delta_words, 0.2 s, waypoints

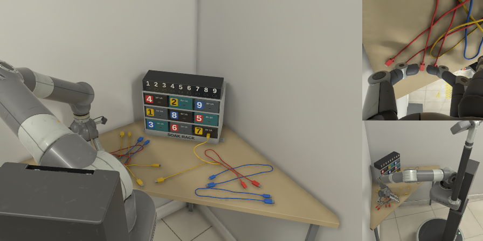R -390 924 1036, -7 99 -8, 61 -2 -80, 15, tips 0 -20 158, 30 125 157, 0 18 160, -30 125 157. Base. Camera 955, 0 59 81, 100 1 0

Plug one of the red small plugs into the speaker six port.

R down 19 near 2 tipnear 1 ccw 1 tipleft 1 open 1t500500500i500500500m500500500r500500501 B500500500
